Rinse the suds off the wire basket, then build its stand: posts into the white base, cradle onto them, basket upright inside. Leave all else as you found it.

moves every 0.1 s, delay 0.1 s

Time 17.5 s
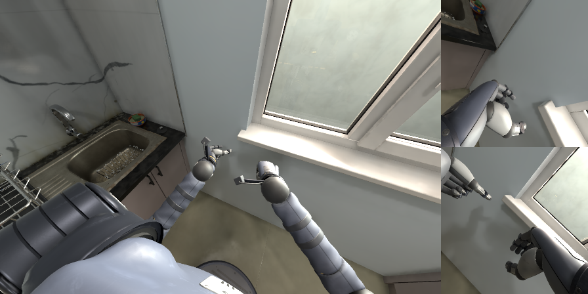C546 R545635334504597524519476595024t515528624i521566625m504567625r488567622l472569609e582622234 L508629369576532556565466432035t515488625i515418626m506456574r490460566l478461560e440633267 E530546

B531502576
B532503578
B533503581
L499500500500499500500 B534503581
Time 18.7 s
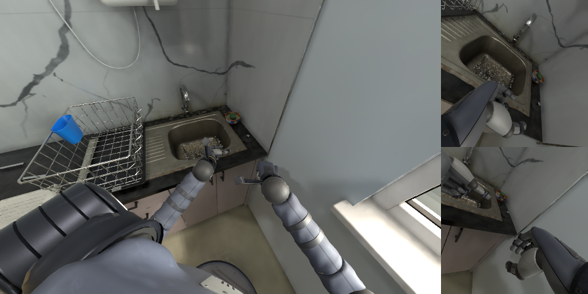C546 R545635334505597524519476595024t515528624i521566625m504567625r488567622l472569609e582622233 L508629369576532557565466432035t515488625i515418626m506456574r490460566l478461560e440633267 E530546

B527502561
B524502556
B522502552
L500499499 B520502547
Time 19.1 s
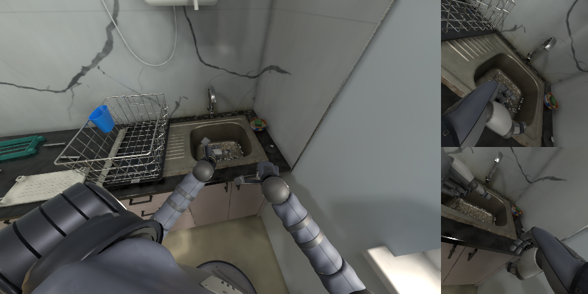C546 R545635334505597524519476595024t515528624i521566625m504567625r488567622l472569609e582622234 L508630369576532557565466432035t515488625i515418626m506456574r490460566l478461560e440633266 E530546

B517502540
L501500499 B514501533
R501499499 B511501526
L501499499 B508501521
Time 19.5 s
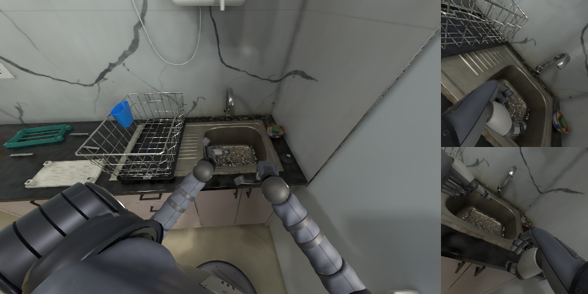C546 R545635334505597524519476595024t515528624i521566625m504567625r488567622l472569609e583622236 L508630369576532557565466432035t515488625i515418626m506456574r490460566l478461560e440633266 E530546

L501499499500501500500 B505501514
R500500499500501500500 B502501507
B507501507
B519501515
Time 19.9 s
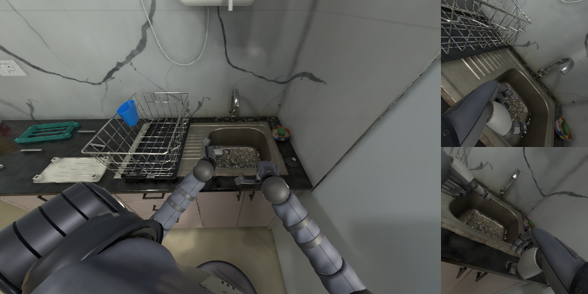C546 R545635334505597524519476595024t515528624i521566625m504567625r488567622l472569609e583622237 L509629369576532556565466432035t515488625i515418626m506456574r490460566l478461560e440633267 E530546

B533502522
B545502525
L501503505 B553502528
B557502531
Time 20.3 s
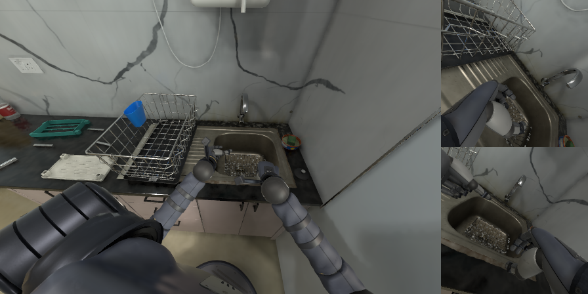C546 R545635334505597524520476595024t515528624i521566625m504567625r488567622l472569609e581623234 L508629369576532556565466432035t515488625i515418626m506456574r490460566l478461560e439633265 E530546

B557502533
B553501531
B545501526
B534500519
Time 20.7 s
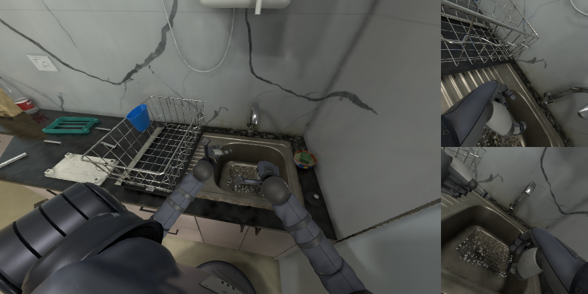C547 R545636334505597523520476595024t515528624i521566625m504567625r488567622l472569609e581622233 L508630369576533556565466432035t515488625i515418626m506456574r490460566l478461560e439633265 E530546

L500498497 B521500510
hold
hold
L499498497
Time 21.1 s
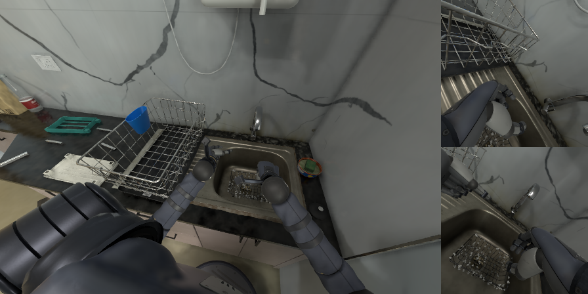C547 R545636334505597523520476595024t515528624i521566625m504567625r488567622l472569609e582622237 L508630369576533556565466432035t515488625i515418626m506456574r490460566l478461560e439633266 E530546

hold
R501501502
hold
hold
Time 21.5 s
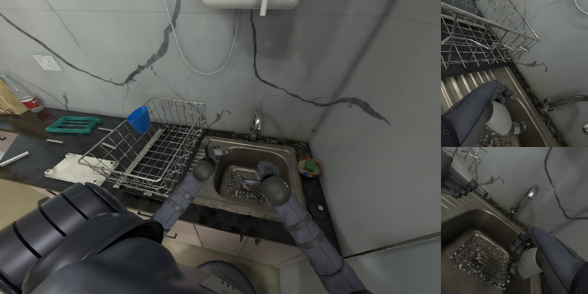C546 R545635334505597524520476595024t515528624i521566625m504567625r488567622l472569609e583622237 L508630369576533556565466432035t515488625i515418626m506456574r490460566l478461560e440633266 E530546

hold
hold
hold
R502515502492498501500 L506506510501501500500
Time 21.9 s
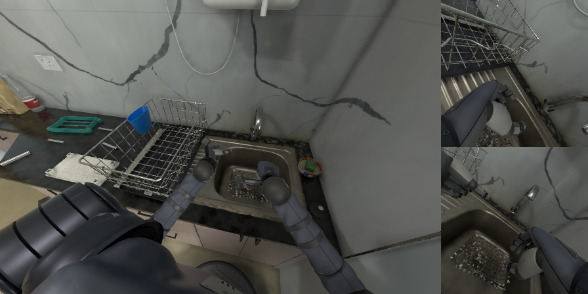C546 R545635334505597524519476595024t515528624i521566625m504567625r488567622l472569609e583622237 L508629369576532556565466432035t515488625i515418626m506456574r490460566l478461560e440633267 E530546

R504532503483497502500 L512513519502501499500
R506544506479497503500 L517518528502501498500
R506550507479497503500 L521521533502502498500e518499523
R503553507483498503500 L524521534502502499500e518497527
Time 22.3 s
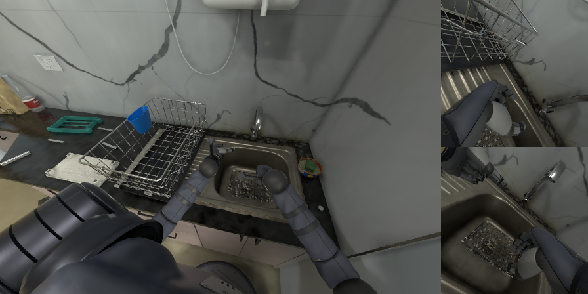C546 R547651335501600499516501599024t515528624i521566625m504567625r488567622l472569609e582621241 L514635378578530556563467430035t515488625i515418626m506456574r490460566l478461560e444634271 E530546

R501553508489500502500 L525520534502501499500e516494532
R500553509496501501500 L527517534502501499500e519492534
R499550510501502500500 L528515534e522490535
R498542509504503500500e492499505 L532511532500499499500e531488532
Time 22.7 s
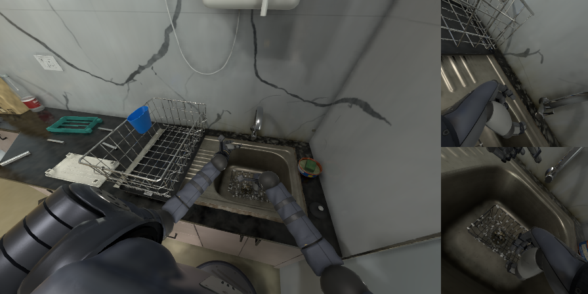C546 R547674338498599485515515598024t515528624i521566625m504567625r488567622l472569609e576620246 L526644394579527555561468427035t515488625i515418626m506456574r490460566l478461560e453632285 E530546

R498532507505503500500e500495507 L535506530499498499500e540487527
R500517504e502497504 L538499525498496500500e546485523
R500505501502501500500e500500501 L538493520496494500500e546482520
L532490515496494500500
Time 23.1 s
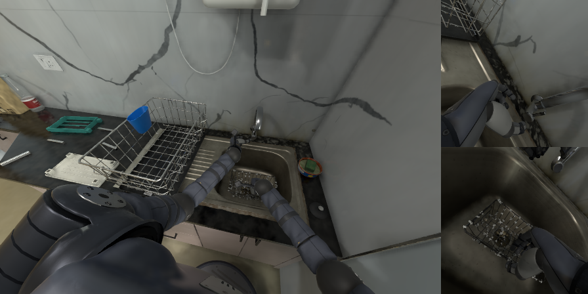C546 R546686341498599489519511598024t515528624i521566625m504567625r488567622l472569609e574619249 L542645406577527557563466431035t515488625i515418626m506456574r490460566l478461560e469626297 E530546

L523490510497496500500
L512494505498497500500
hold
hold
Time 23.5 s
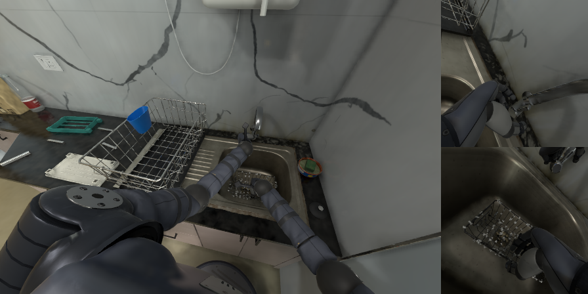C546 R546686341498599490519510598024t515528624i521566625m504567625r488567622l472569609e574619249 L550642410574529561567463436035t515488625i515418626m506456574r490460566l478461560e482619302 E530546

hold
hold
R501508501e501497504 L502500508
R502517501e501494508 L503500516500501501500
R502521501e499494509 L504500519
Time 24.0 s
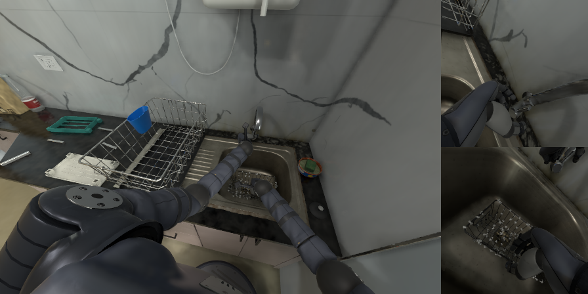C546 R547687341498599490519510598024t515528624i521566625m504567625r488567622l472569609e574618249 L550642412574529561567463436035t515488625i515418626m506456574r490460566l478461560e483618304 E530546

R501520501e497495509 L503501518
R500520500e495495509 L500499515
R501518499t500505500i500496500m500497500r500495500l500495500e495495509 L495498512
R501510500t500506500i500495500m500496500e496497506 L489499508
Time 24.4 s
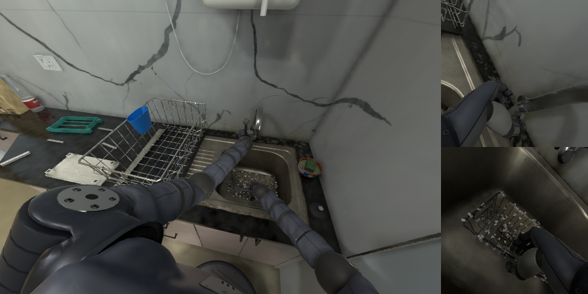C546 R547696341498599490519511598024t515528624i521566625m504567625r488567622l472569609e573616253 L551643419574530560567464435035t515488625i515418626m506456574r490460566l478461560e486612310 E530546

Ri500495500m500496500r500495500l501495500e499500502 L485500505
Rt500505500i500495500m500496500r500495500l501494500 L485501504
R500500500t500504500i500495500m500496500r500495500 L485503504t501497500
Rt499504500i500495500m500496500r500494500l500495500 L485504503
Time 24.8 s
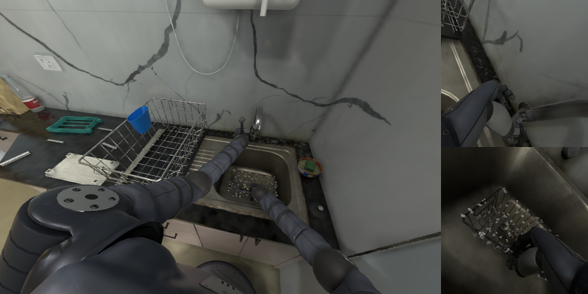C546 R547699341498599490519510598013t516534624i521560625m504562625r488561622l473563609e572615254 L546643422574530560567464435038t514490625i515418626m506456574r490460566l478461560e483612311 E530546

Rt499505500i500495500m500496500r500494500l500495500 L486506502t501496500
Rt500505500i500495500m500496500r500494500l500495500 L487508502
Rt500505500i500495500m500496500l500495500 L488509501
Rt500499500m500495501 L491505496
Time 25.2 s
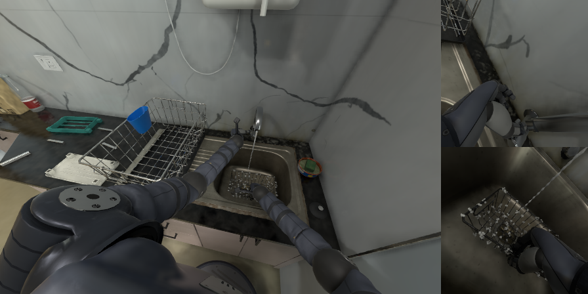C546 R547699341498599490519510598002t515539625i521554626m504557625r487554622l472556609e572615254 L540645423574530560567464435037t516490625i515418626m506456574r490460566l478461560e479614311 E530546

Rm500495500r500499499 L495498490t499496500
Rt501509497i500494498m500499499r500497499l500496500 L498492485
Rt503526489i499487494m500497496r501496498 L501487483
Rt505539479i498480490m501493495r501495498 L502490489t500501500
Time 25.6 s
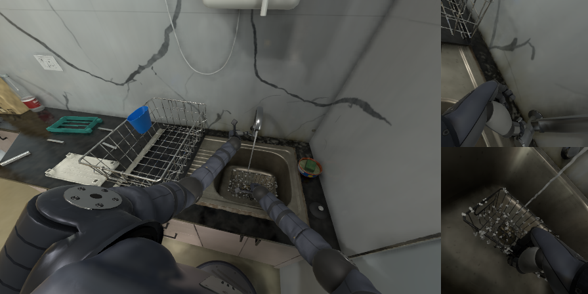C546 R547699341498599490519510598000t515539625i521551626m504552625r487552622l472552609e572615254 L538645419574530560567464435034t516486625i515418626m506456574r490460566l478461560e476618307 E530546

Rt506538476i497480489m501492495r501494497l501497499 Lt500502500
Rt507534478
Rt506529482i498483491m500493496
Rt507532480i497481490m500491496
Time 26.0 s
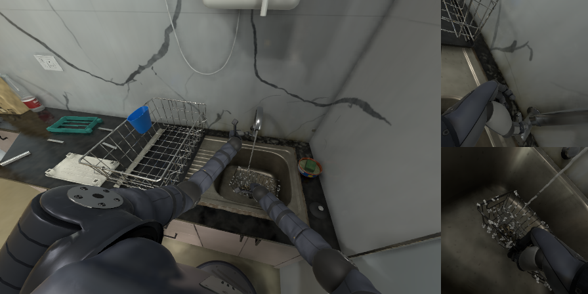C546 R547699341498599490519510598000t513550621i521547624m505552624r488548620l473549609e572615254 L538642417574530560567464435035t515487625i515418626m506456574r490460566l478461560e475619305 E530546

L500499499
Rt508532479
Ri497480489
Rm501490495
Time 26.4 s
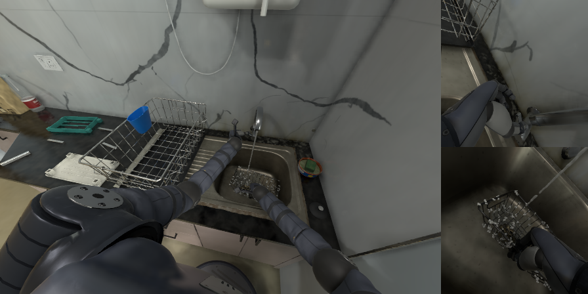C546 R547699341498599490519510598000t513550621i522547624m504553624r488548620l472549609e572615254 L538642416574530560567464435035t515488625i515418626m506456574r490460566l478461560e475619305 E530546

hold
hold
R501489500e510497501 L497499486
R500477500t506526485i498484492m500491496e519493502 L494497471500500499500e483517479
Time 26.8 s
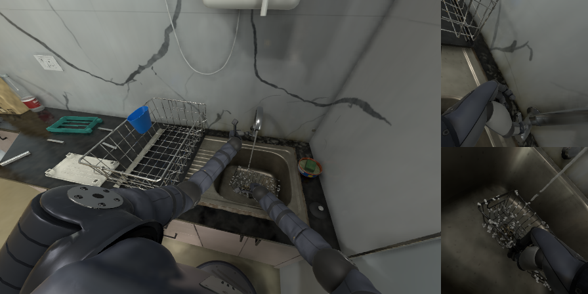C546 R547699341498599490519510598000t513550621i521547624m505553624r488548620l472549609e572615254 L538642416574530560567464435035t515488625i515418626m506456574r490460566l478461560e475619305 E530546

R499466500500501500500t505521489i498487494m500493497r501500500e523491501 L492488462500499496500e479520472
R499458499500501499500t505517492i498489495m500494497r500500501 L491477459501499493500e479519470
R501453500503501497500t505515493i499490495m500494497r500501501 L490471458501499491500e474515475
R502455500507502494500t505513495i500492497m500495498l499500500 L488469458501498491500e474512477
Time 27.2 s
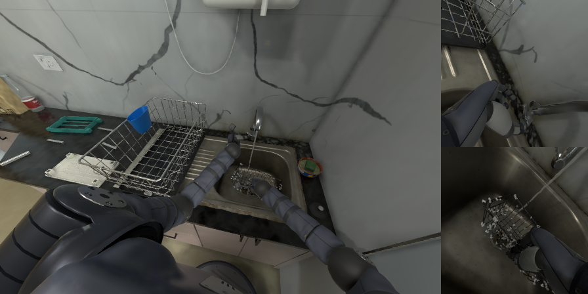C546 R547685341499599490519510598000t512550622i519547624m504554625r488548620l473549609e581611254 L535637402575526561566460436035t515488625i515418626m506456574r490460566l478461560e466627294 E530546

R502465500510503491500t506511495i501493497r501497499 L485471458501498492500e478511473
R503474501511504489500t504510496i500494498m500495498l498500500 L482474457502499493500e480510469
R504478501512504488500i500495498 L477480457e476508466
R503479501513504487500t504510496 L473488457503500499500e471506464
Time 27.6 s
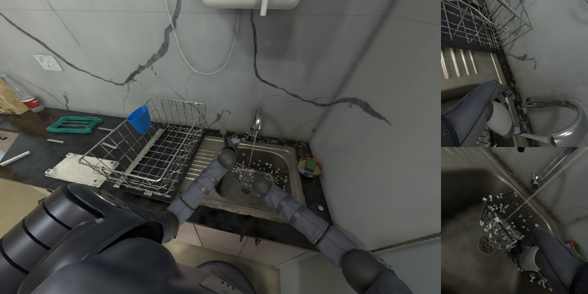C546 R549670342511599503524495597000t513549622i520546624m504554625r488548621l473549609e587610253 L528624383576516563562453437035t515488625i515418626m506456574r490460566l478461560e456633282 E530546

R503480501513504488500t504509496m501496498 L470497457504501502500e464503462
R503479501512503488500 L468506459504502505500e461499459
R503479501512503488500r500498499e495506497 L467514462505504508500e461495455
R503480501513504488500i500497499 L468521465506505510500e460490456
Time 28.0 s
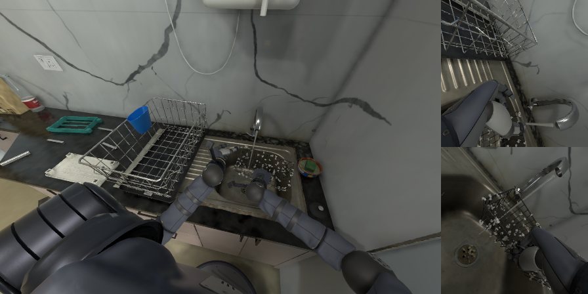C546 R552660343530593520527472592000t513548622i521545624m504553625r488548621l472549609e587610252 L515623364576516563563458434035t515488625i515418626m506456574r490460566l478461560e441634265 E530546

R504481500512504488500t503510497 L468525467505505512500e458484461
R504481501512504489500r500498499 L469527469505505513500e460480464
R503485501510503490500 L470530471506506514500e466478466
R502489500508502492500 L472531473505507515500
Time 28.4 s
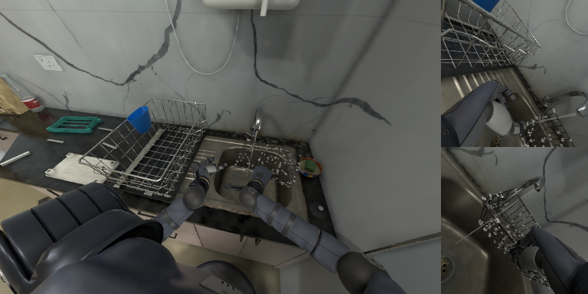C546 R554651344546582534525451583000t514549623i521546624m504553625r488547621l472549609e585612252 L501634349577525559563475427035t515488625i515418626m506456574r490460566l478461560e423627247 E530546

R501493500 L477526478504506513500
R500498500r501498499 L482520483504504510500
L490511491502502505500
L498503497
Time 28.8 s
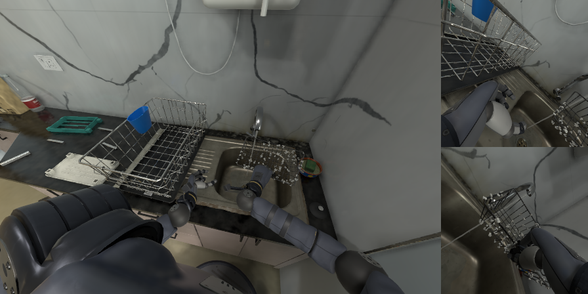C546 R555648344553576539523444579000t514549623i521546624m504553625r488547621l472549609e584612253 L490646339576536554560493420035t515488625i515418626m506456574r490460566l478461560e415619235 E530546

Rr500499499
R500499500501500499500
hold
hold
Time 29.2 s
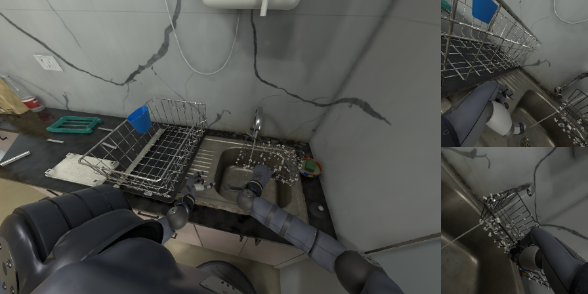C546 R555648344553576539523443579000t514549623i521546624m504553625r488546620l472549609e584612252 L489646338576536553559494420035t515488625i515418626m506456574r490460566l478461560e414619234 E530546

hold
R500500500
hold
hold
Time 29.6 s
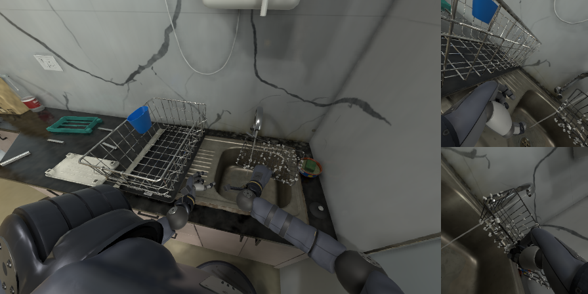C546 R555648344553575539523443579000t514549623i521546624m504553625r488546620l472549609e584612252 L490646338576536554559493420035t515488625i515418626m506456574r490460566l478461560e414619234 E530546

hold
hold
hold
hold
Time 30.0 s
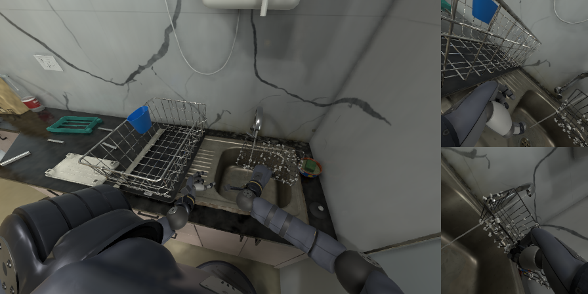C546 R555648344553575539523443579000t514549623i521546624m504553625r488546620l472549609e584612253 L490646338576536554559493420035t515488625i515418626m506456574r490460566l478461560e414619234 E530546

hold
hold
hold
hold
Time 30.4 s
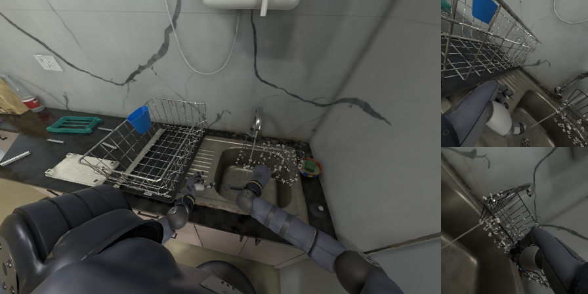C546 R555648344553575539523443579000t514549623i521546624m504553625r488546620l472549609e584612253 L490646338576536554559493420035t515488625i515418626m506456574r490460566l478461560e414619234 E530546

hold
hold
hold
hold
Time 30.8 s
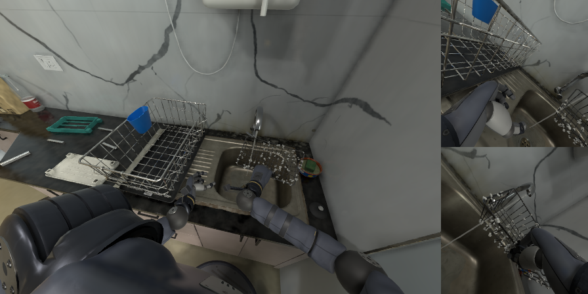C546 R555648344553575539523443579000t514549623i521546624m504553625r488546620l472549609e584612252 L490646338576536554559493420035t515488625i515418626m506456574r490460566l478461560e414619234 E530546

R505493502498500496500
R509487505496500493500
R505491507497499496500
R498499507500497500500
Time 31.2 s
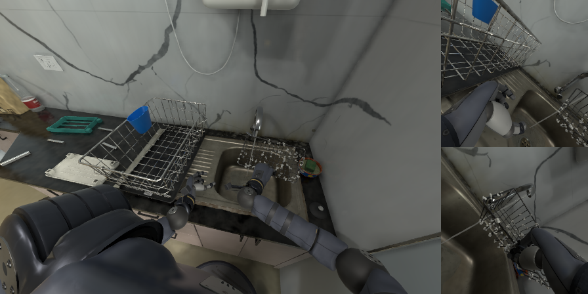C546 R557645345557574536520445581000t514549623i521546624m504553625r488547620l472549609e584610254 L490646338576536554559493420035t515488625i515418626m506456574r490460566l478461560e414619234 E530546

R495502507501495501500
R494502506501495501500
R494502506501495501500
R493502506501495502500
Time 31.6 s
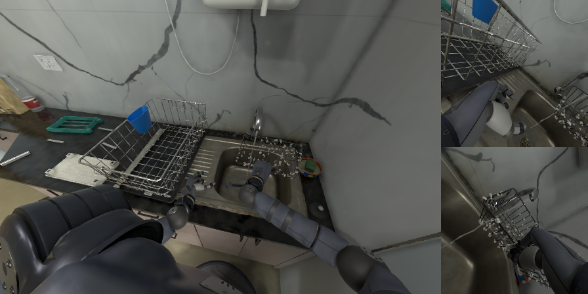C546 R555646349554574539515445582000t514549623i521546624m504553625r488547620l472549609e585609255 L490646338576536554559493420035t515488625i515418626m506456574r490460566l478461560e414619234 E530546

R493501506501495502500
R493501505501495502500l501500500
R493501505501495502500
R493501504501495501500
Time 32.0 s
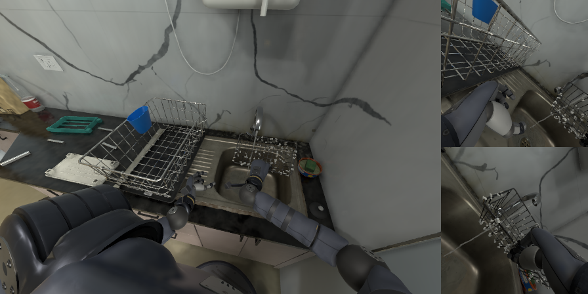C546 R552647352549575544510445583000t514549623i521546624m504553625r488547620l472549609e585609255 L490646338576536554559493420035t515488625i515418626m506456574r490460566l478461560e414619234 E530546

R493500504501495501500l499500500
R492500504501495502500
R492501504501496502500e501497503
R492500503501496502500i499497499
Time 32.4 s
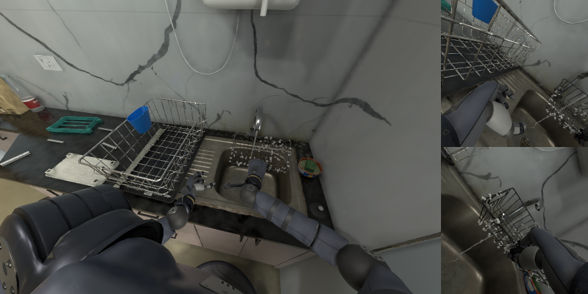C546 R548647354544576548505444583000t514549623i521546624m504553625r488547620l472550609e585609255 L490646338576536554559493420035t515488625i515418626m506456574r490460566l478461560e414619234 E530546

R492499503501495502500
R492500502501495502500r501498499
R492500501501495501500
R492500501501495501500
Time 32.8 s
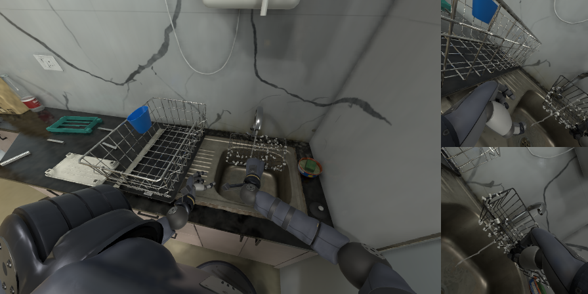C546 R545647355538577552501444583000t513549623i521546624m504553625r488547620l472550609e585608256 L490646338576536554559493420035t515488625i515418626m506456574r490460566l478461560e414619234 E530546

R492500501501495502500
R492499501500495502500
R491499500500495502500
R491499500501496502500
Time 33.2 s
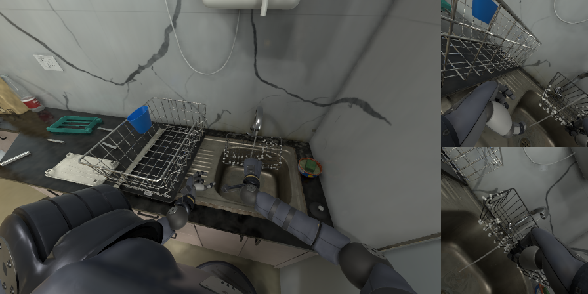C546 R541647356532577555496444582000t513549623i521546624m504553625r488547620l472550609e586607256 L490646338576536554559493420035t515488625i515418626m506456574r490460566l478461560e414619234 E530546

R492499499501496501500
R491498499501495501500
R492498499500495502500
R491498498500495502500
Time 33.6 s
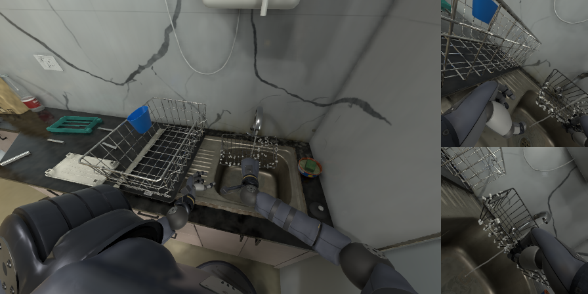C546 R537647356527578557492443582000t513549623i521546624m504553625r488547620l472550609e586607256 L490646338576536554559493420035t515488625i515418626m506456574r490460566l478461560e414619234 E530546

R492498498501495502500
R492498498501495502500
R492498497500495502500
R492497496500495501500e504496501
